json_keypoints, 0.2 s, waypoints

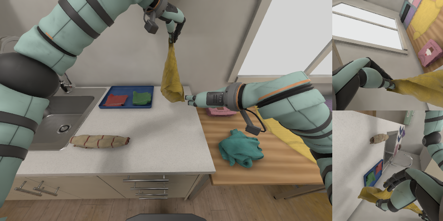R 450 -108 1135, 82 0 -58, 0 100 0, 30, tips 12 18 105, 18 61 105, 3 61 105. L 602 -25 1282, 54 2 -84, -39 89 -23, 0, tips 11 -35 106, 14 -44 106, 3 -39 105. Base. Head 0 35. Camera 154 -1 1364, 73 0 -68, 0 -100 0
{"right": {"points": [351.5, -107.7, 1204.5, 449.5, -133.1, 1135.3, 449.7, -83.2, 1135.4], "thumb": [12.2, 18.2, 104.5], "index": [17.7, 60.8, 105.4], "middle": [3.4, 60.7, 105.4]}, "left": {"points": [537.1, -26.6, 1382.7, 598.1, -15.8, 1279.5, 605.9, -33.7, 1284.1], "thumb": [11.3, -35.2, 105.6], "index": [14.3, -44.0, 105.7], "middle": [2.5, -39.0, 105.3]}, "base": [0.0, 0.0, 0.000], "head": [0.000, 0.611]}

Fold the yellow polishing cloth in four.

{"right": {"points": [352.6, -107.3, 1205.3, 449.6, -132.8, 1134.8, 449.8, -82.5, 1134.8], "thumb": [12.4, 18.0, 104.6], "index": [17.9, 61.1, 105.4], "middle": [3.6, 61.0, 105.4]}, "left": {"points": [538.7, -28.3, 1383.9, 597.4, -17.4, 1279.3, 607.3, -33.8, 1285.0], "thumb": [14.1, -55.2, 98.7], "index": [17.0, -31.3, 101.1], "middle": [3.7, -34.2, 102.6]}, "base": [0.1, 0.3, 0.000]}
